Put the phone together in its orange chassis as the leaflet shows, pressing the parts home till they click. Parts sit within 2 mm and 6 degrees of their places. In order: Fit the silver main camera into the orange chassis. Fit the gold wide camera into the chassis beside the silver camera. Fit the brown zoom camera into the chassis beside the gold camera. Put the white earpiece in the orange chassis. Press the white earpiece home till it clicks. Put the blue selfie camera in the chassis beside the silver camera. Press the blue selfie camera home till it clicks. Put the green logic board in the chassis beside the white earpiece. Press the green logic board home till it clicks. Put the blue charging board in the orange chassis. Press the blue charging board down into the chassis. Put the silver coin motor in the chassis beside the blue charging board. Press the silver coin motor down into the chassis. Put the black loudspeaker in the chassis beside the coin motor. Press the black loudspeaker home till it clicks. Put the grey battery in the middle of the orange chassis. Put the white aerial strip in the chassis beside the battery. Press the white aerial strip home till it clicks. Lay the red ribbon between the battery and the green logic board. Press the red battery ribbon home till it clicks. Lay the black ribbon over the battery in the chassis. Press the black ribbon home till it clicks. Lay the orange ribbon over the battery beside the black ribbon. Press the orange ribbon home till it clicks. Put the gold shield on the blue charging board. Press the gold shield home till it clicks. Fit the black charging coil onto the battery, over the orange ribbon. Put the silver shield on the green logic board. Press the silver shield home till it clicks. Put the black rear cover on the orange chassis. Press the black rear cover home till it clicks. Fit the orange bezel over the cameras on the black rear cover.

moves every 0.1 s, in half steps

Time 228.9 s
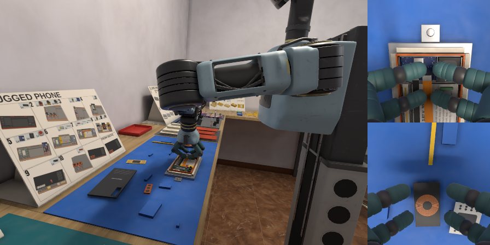C512 R507569488474596503512501599035t519474610i519525610m481526610r481474610e574491536 L511574442507596525597500475007t519512609i519489608m481489608r481511608e500502356

L496490479
L494492468
L493496464i500499500
L492500466
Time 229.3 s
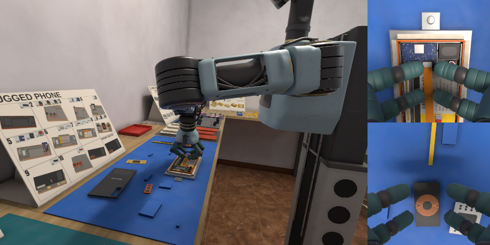C512 R507569488474596503512501599035t519474610i519525610m481526610r481474610e574491536 L509573438507596526597500476010t519513609i519487609m481488609r481513609e500501352

L495500475
hold
hold
L503500496
hold
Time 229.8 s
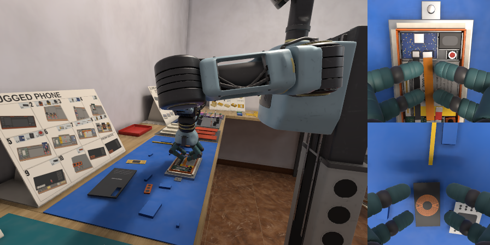C512 R507569488474596503512501599035t519474610i519525610m481526610r481474610e574491536 L509573436507596526597500475010t519513609i519487609m481488609r481513609e500501349

hold
hold
L500500492491500502500
L497500485483500505500e496482522
L496502479475500505500
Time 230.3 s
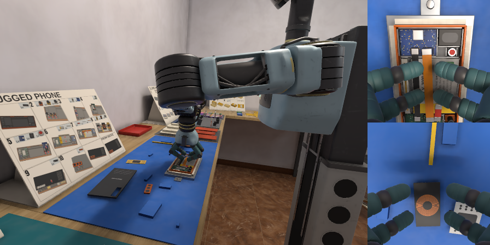C512 R507569488474596503512500599035t519474610i519525610m481526610r481474610e574491536 L509574434506598521597500475010t519513609i519487609m481487609r481513609e500500350

L494504477470500506500
L496506477470498506500
L496506477470498508500
L497508483
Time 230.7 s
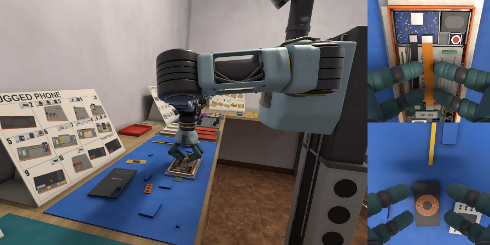C512 R507569488474596503512500599035t519474610i519525610m481526610r481474610e574491536 L508575431502600505597499476010t519513609i519487609m481487609r481513609e499497355

L500508490487500504500
L501508494
hold
L501502496
